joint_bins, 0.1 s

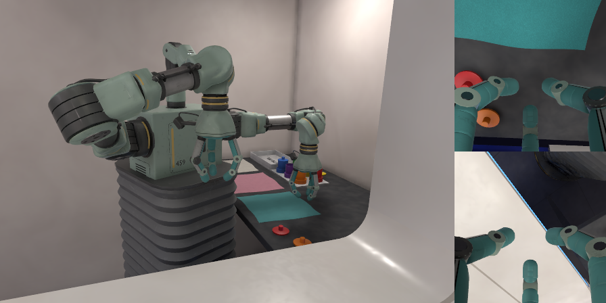R joints 111 34 -77 115 -110 131 129, 382 -131 1169, 0 0 -100, 0 100 0, 39, tips 0 -28 146, 24 14 146, -24 14 146. L joints 90 72 -86 136 -125 114 126, 337 321 986, 0 0 -100, -17 99 0, 30, tips 0 23 147, 20 -12 147, -20 -12 147. Torso joints 381. Base. Camera 919 -583 1396, -72 65 -24, 67 74 1

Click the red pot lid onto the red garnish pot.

128 128 128 128 128 128 128 71 128 128 128 128 128 128 128 128 128 125 114 130 131 126 129 139 54 128 128 128 128 128 128 128 128 128 128 128 128 128
